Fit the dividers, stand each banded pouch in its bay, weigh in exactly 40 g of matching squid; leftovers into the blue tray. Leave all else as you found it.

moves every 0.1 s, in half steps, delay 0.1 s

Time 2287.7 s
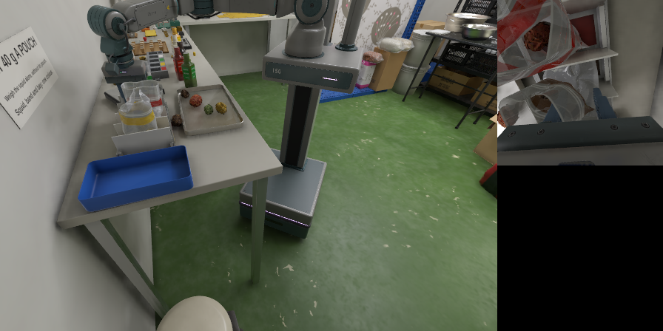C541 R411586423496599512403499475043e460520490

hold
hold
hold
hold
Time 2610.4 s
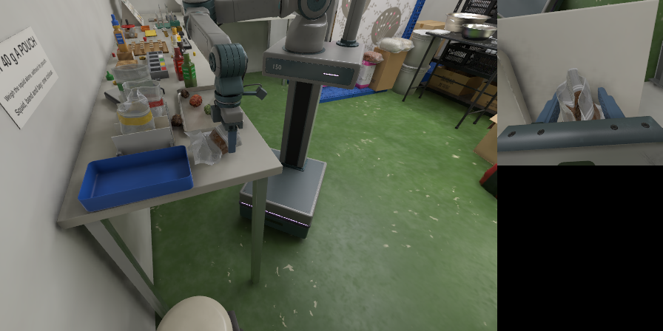C541 R489599384495600498535500406060e463528467

R500500500500500500500
R500498500499500502500
R504494501494500515500
R508488502490500528500
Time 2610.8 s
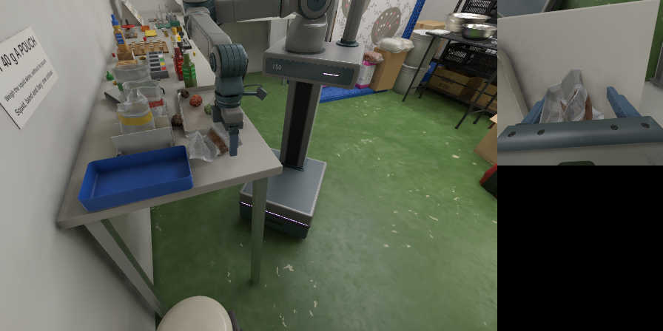C541 R489599384494600498535500406088e463528467

R510484503487500536500
R510484503487500538500
R510486503487500538500e505482476
R508490502487500538500e507490469
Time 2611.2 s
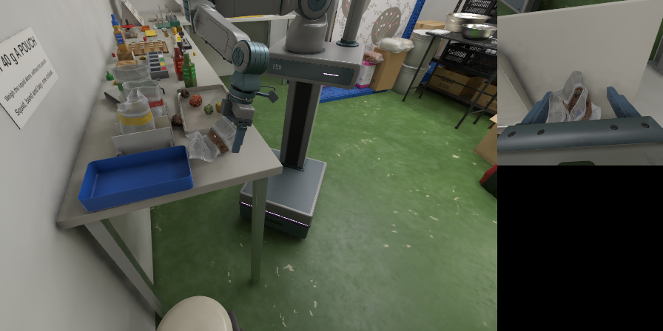C541 R490597384472595490535500406088e463522465

R506494502487500538500e510496465
R504494501487500538500
R506498502487500538500
R506498502487500538500
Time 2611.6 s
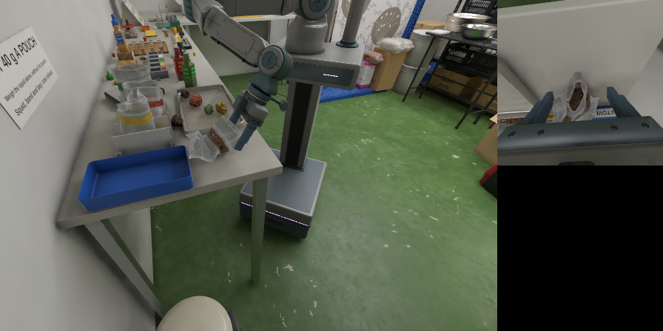C541 R492595385448583481535500406088e465520458

R506498502487500538500
R506498502487500536500
R504498501491500522500e520500460
R502500501497500510500
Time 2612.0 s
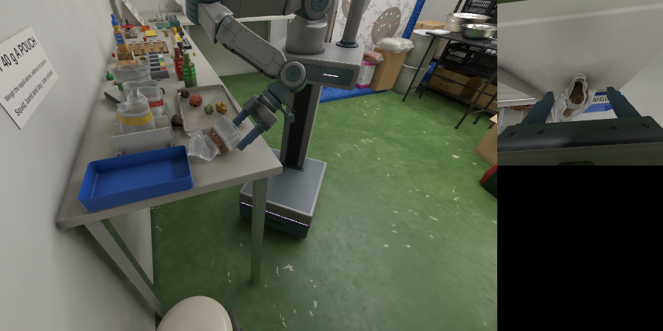C541 R492594385429565473535500406088e469520448

hold
hold
hold
hold
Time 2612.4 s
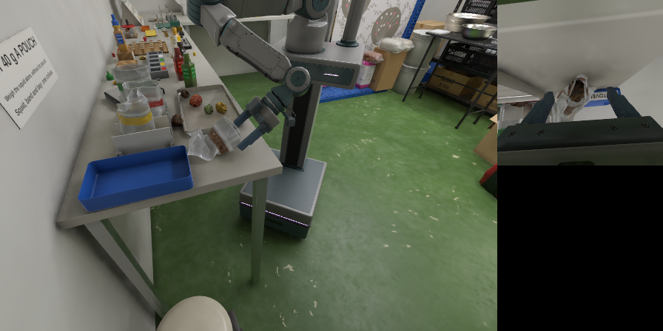C541 R493594385426561472535500406088e470519445

hold
hold
hold
hold
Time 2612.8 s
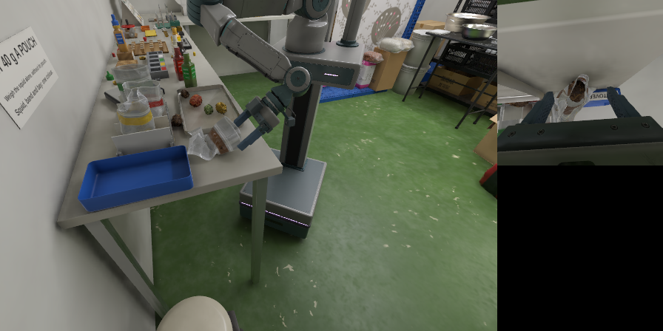C541 R493594385426561472535500406088e470519445

hold
hold
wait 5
R484496497500500500496
R470494495
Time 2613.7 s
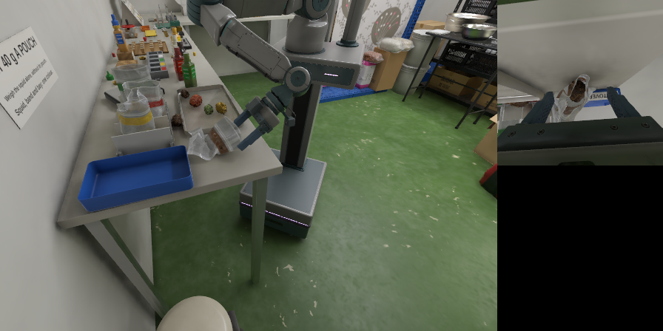C541 R493594385426561472535500406088e470519445

R474496496500502500496
R490498497500500500500
R501500498500500500496
hold
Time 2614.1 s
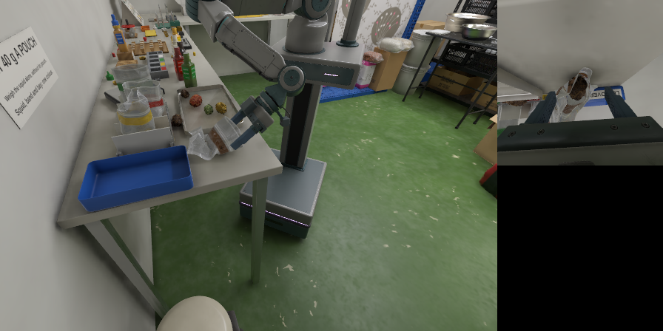C541 R489594384426561473535500406076e469517447

R499500502500500500496
hold
R500500500500500500496
hold
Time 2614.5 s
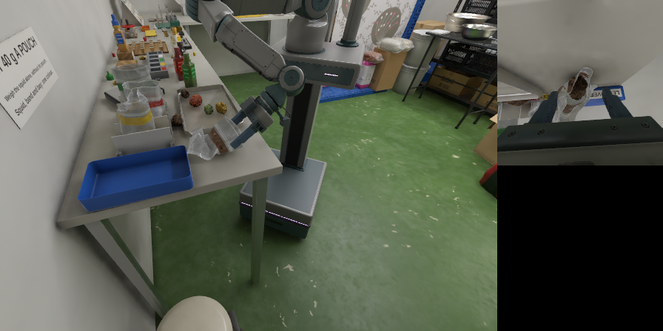C541 R489594384426561473535500406068e469517448

R502500501500500500496
hold
R500500500500500500496
hold
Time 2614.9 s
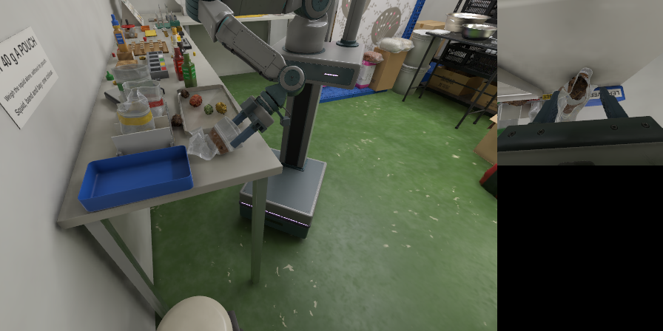C541 R489594384426561473535500406060e469517447

R500500500500500500496
hold
R500498500500500500496
hold
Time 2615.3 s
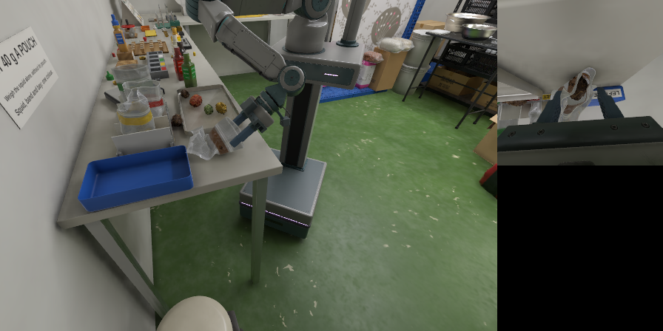C541 R489594384426561473535500406052e469517447

R500500500500500500496
hold
R500500500500500500496
hold
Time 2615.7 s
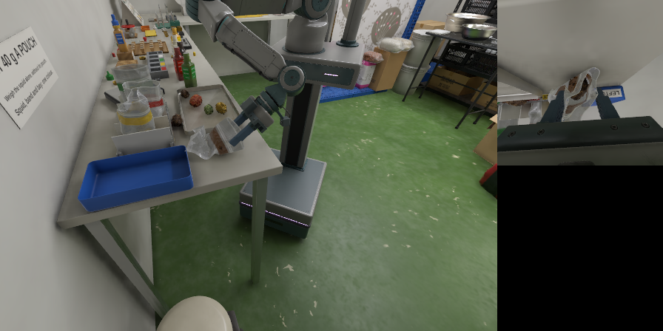C541 R489594384426561473535500406044e469517447

R500500500500500500496
hold
R500500500500500500496
hold
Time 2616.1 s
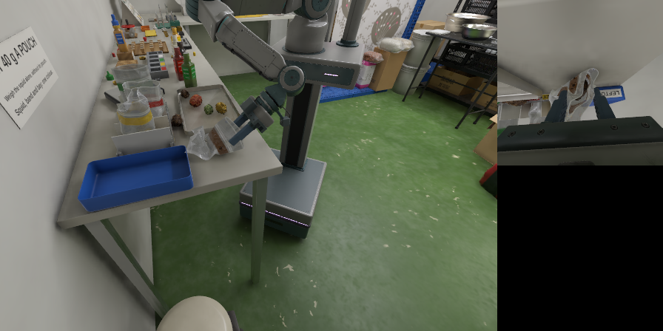C541 R489594384426561473535500406036e469517447

R500500500500500500496
hold
R500500500500500500496
hold
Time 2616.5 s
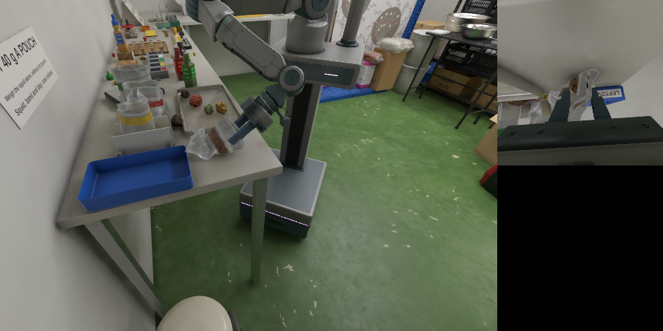C541 R489594384426561473535500406028e469517447

R500500500500500500496
hold
R500500500500500500496
hold
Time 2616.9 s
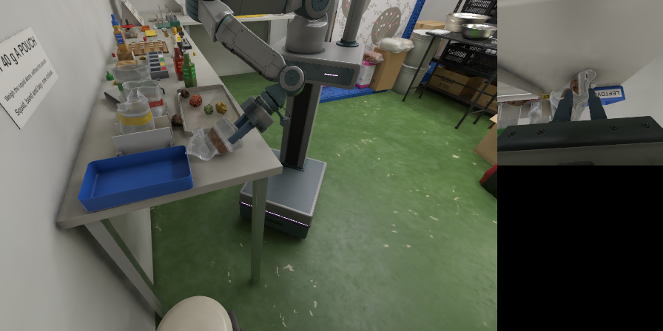C541 R489594384426561473535500406021e469517447

R500500500500500500496
hold
R500500500500500500496
hold
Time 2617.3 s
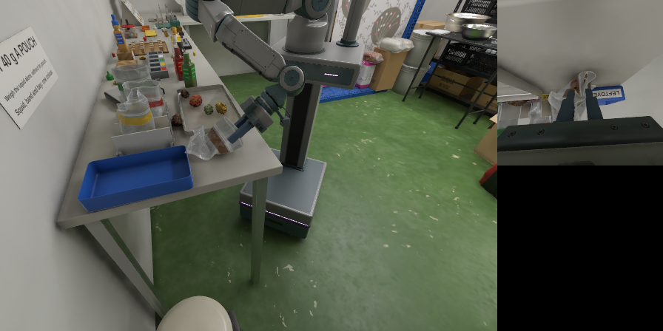C541 R489594384426562473535500406014e469517447

R500498500500500500496
hold
hold
hold
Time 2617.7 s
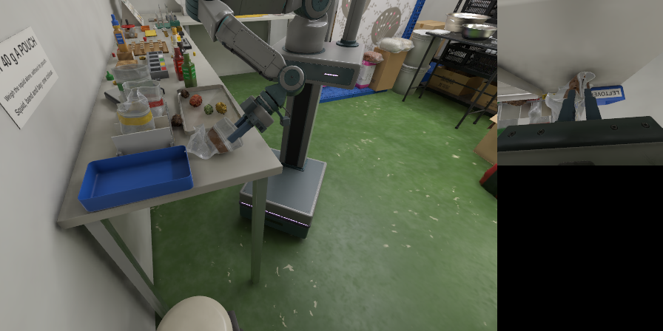C541 R489594384426562473535500406014e469517447

hold
hold
hold
hold
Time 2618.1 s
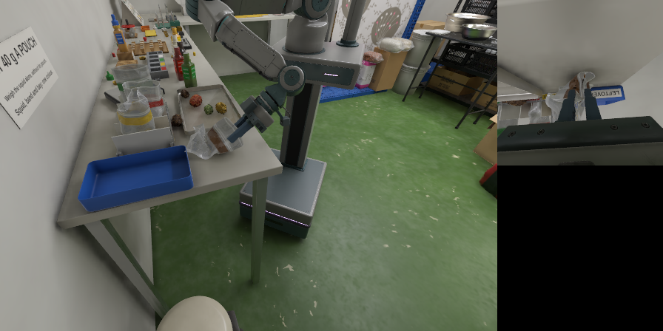C541 R489594384426562473535500406014e469517447

hold
hold
hold
hold
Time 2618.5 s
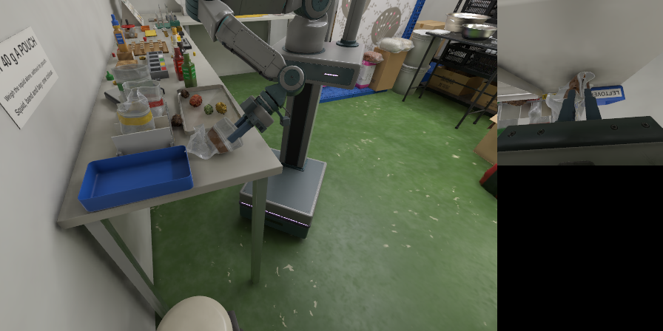C541 R489594384426562473535500406014e469517447

R505478504
R509452505e505450497
R511428505502500492500e503418509
R509418505505500485500e500418527
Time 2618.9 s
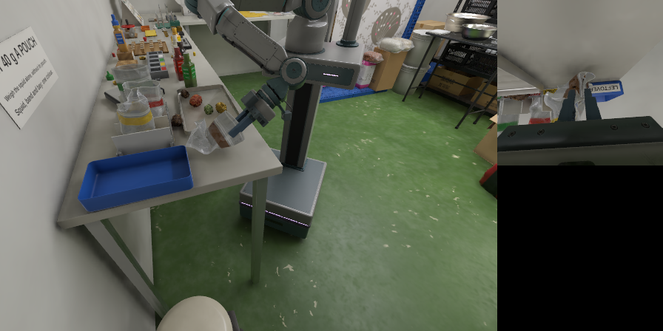C541 R490588385426562473535500406014e470513447

R505426504505500483500e495438538
R503444503504500487500e494460534
R502468501504500493500
hold
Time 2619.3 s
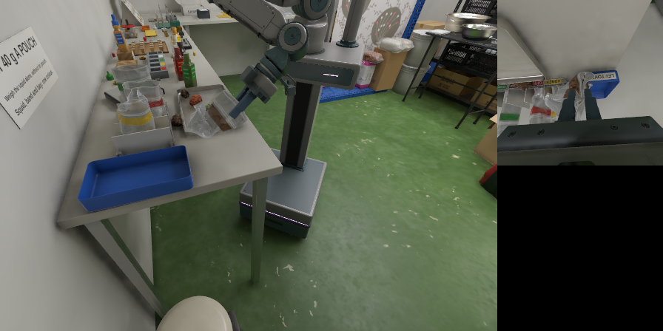C541 R491574386433570475535500406014e469500454

hold
hold
hold
hold
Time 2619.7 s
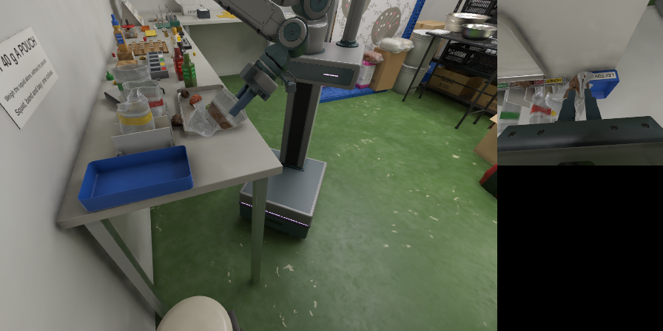C541 R491574386433570476535500406014e469498454

hold
hold
hold
hold
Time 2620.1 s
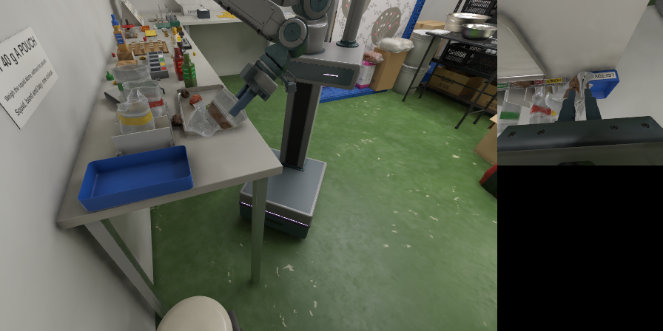C541 R491574386433570476535500406014e469499454

hold
hold
hold
hold
hold
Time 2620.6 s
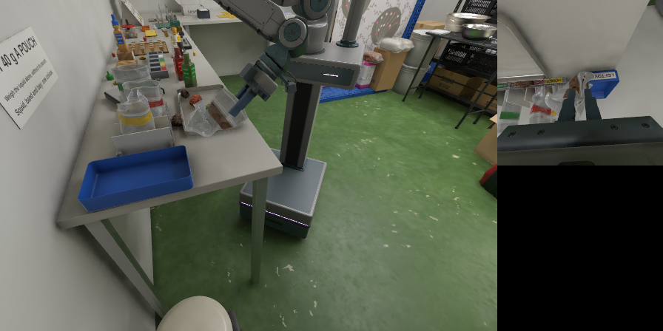C541 R491574386433570476535500406014e469499454

hold
hold
hold
hold
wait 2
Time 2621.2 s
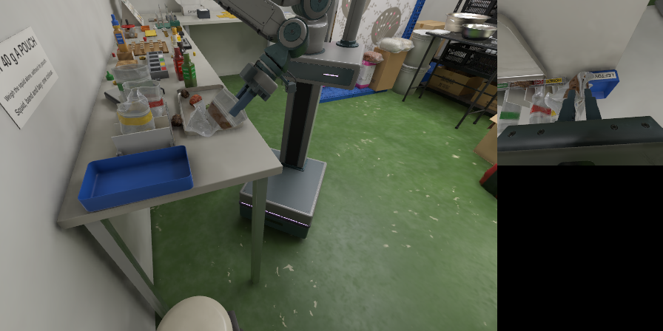C541 R491574386433570476535500406014e469499454

hold
hold
hold
hold
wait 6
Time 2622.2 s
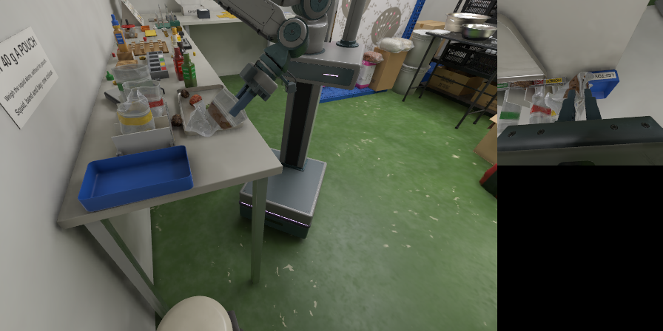C541 R491574386433570476535500406014e469499454

hold
hold
hold
hold
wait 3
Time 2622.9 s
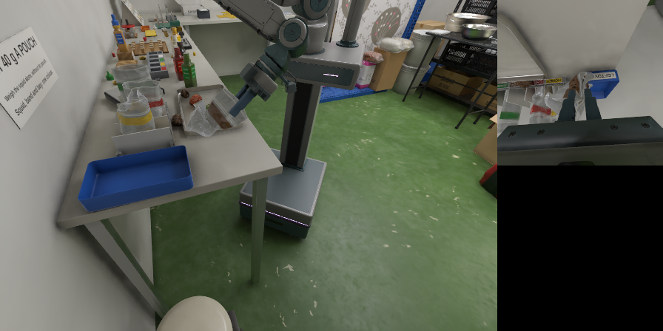C541 R491574386433570476535500406014e469499454

hold
hold
hold
hold
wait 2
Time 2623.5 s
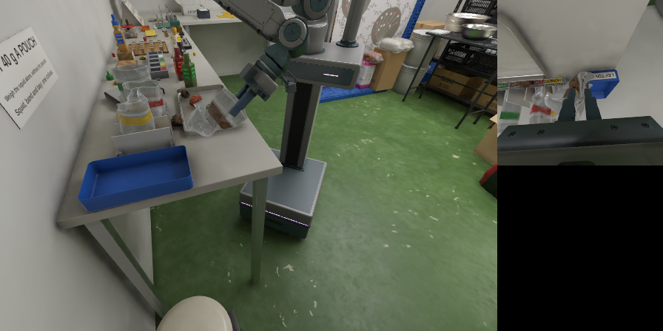C541 R491574386433570476535500406014e469499454

hold
hold
hold
hold
hold
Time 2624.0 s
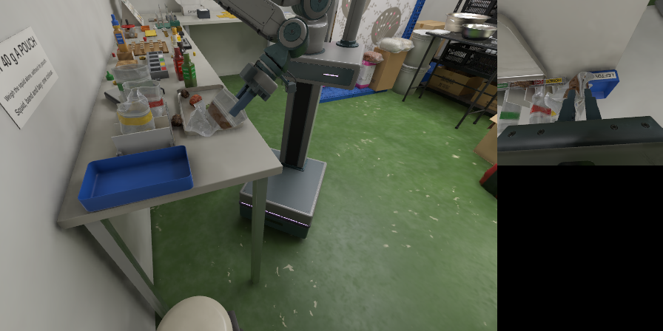C541 R491574386433570476535500406014e469499454

hold
hold
hold
hold
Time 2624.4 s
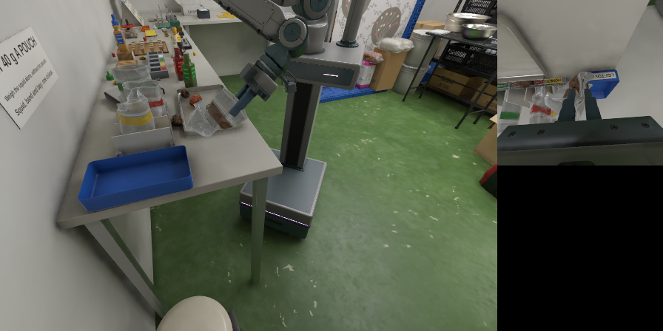C541 R491574386433570476535500406014e469499454

hold
R500498500488512497500
R500496500477522493500
R502494501471528491500
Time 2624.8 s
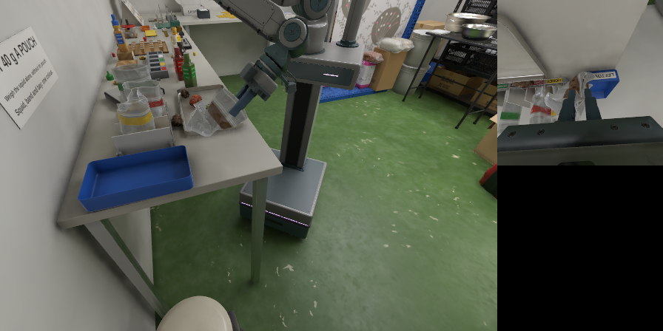C541 R491573386433570476532498405014e469499454

R501494502473528492500e498508501
R502494501473528492500e503492497
R501492498473528494500
R502492499471528493500e506482493
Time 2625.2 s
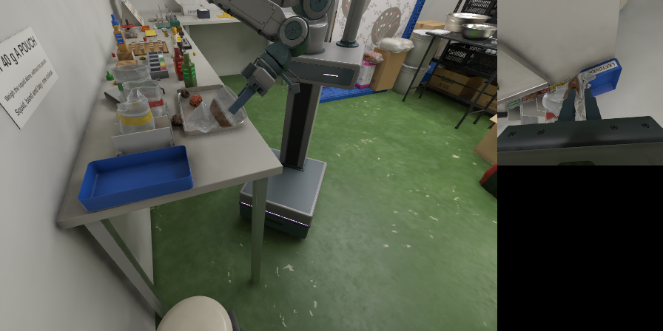C541 R491572386433569475513478403014e468501455

R502494501471528491500e506484495
R499494502473526492500
R499498502473526492500e500498500
R500498500471526491500e502488499
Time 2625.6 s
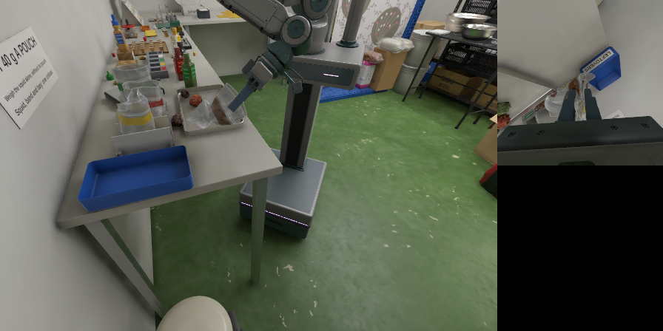C541 R492571386431568475492458409014e469499454

R502496499471526491500
R502498501471528491500e498502499
R500500500471528491500e504490495
R500498500471526491500
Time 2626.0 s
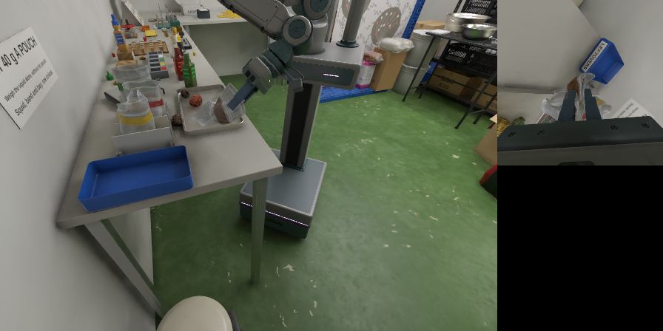C541 R492571386431567474473442423014e469498453

R502496501471526491500e502490499
R500498500471526491500e506486495
R500498500471526491500
R500498500471526491500e501502498
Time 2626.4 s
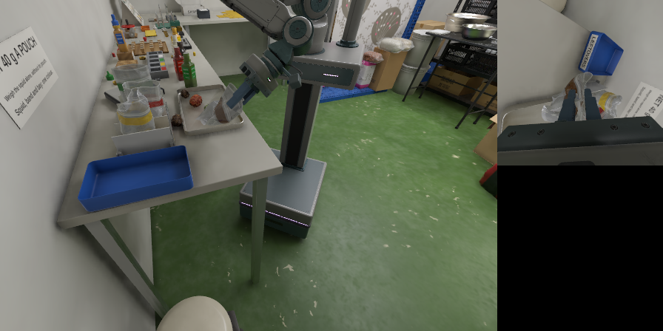C541 R491570386430566473457430443014e470496453

R500498500471526491500e504492495
R500498500471526491500e506488493
R502498501473526492506e509488490
R499500502471526491500e506488495
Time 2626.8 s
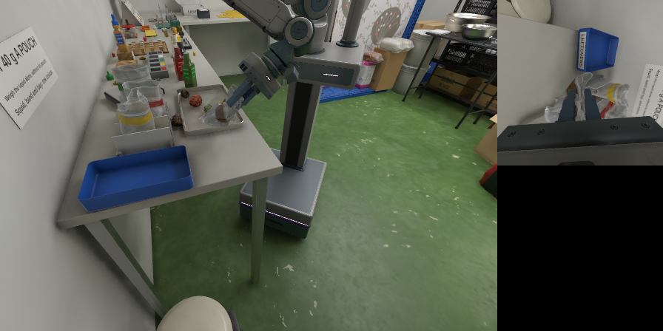C541 R492570386429565473444424467014e471495452

R500498500471526491500
R500498500470526489506
R500498500470526489500e498506501
R500500500469526491500e503490497
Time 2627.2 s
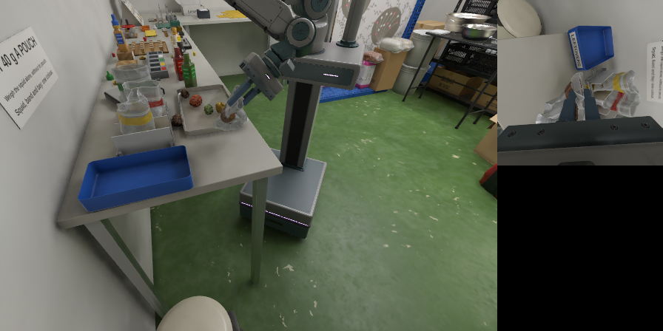C541 R492570386428564473435424494012e471495451

R502500501471526491500
R502500501472526490500e501504498
R500498500470524489500e502492501
R500498500469524491506
